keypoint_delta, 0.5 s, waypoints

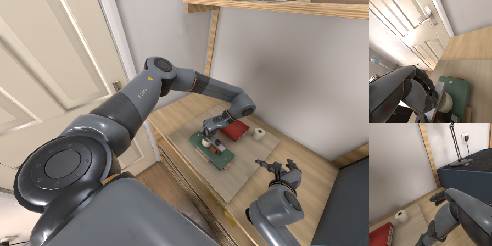R 361 473 216, 6 59 81, 100 0 -7, 96, tips 17 -13 122, 29 106 123, 6 107 125, -13 40 67. L 129 508 394, -1 100 -1, 100 1 4, 20, tips 18 -29 123, 25 -65 124, 6 -66 124, -13 -42 57. Base. Camera 639, 0 74 68, 100 0 0

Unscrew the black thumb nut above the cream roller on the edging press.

R500500498500499501500499501t500500500i500500500m500500500r500500500 L500500497470500521532500478t502475490i499514495m500514494r500500500 B500500500
